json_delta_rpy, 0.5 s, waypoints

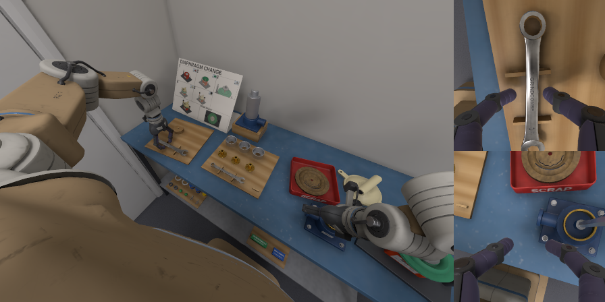R 354 -104 131, 34 18 -92, 20 -97 -12, 39, tips 0 -28 146, 0 28 146. L 369 574 38, 0 0 -100, 100 8 0, 32, tips 0 25 146, 0 -24 146. Base. Head 32 50. Camera 87 43 603, 54 34 -77, 53 -85 0

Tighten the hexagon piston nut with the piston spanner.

{"right": {"position": {"x": 0.2, "y": 0.3, "z": -0.1}, "rotation": {"roll": 0.1, "pitch": 0.0, "yaw": 0.0}, "thumb": {"thumb_x": 0.0, "thumb_y": 0.7, "thumb_z": -0.2}, "index": {"index_x": 0.0, "index_y": 0.1, "index_z": -0.1}}, "left": {"position": {"x": 4.1, "y": 0.1, "z": -7.1}, "rotation": {"roll": -0.1, "pitch": 0.1, "yaw": -1.5}, "grip": 0.14, "thumb": {"thumb_x": 0.0, "thumb_y": -7.7, "thumb_z": -2.1}, "index": {"index_x": 0.0, "index_y": 11.8, "index_z": -2.8}}}
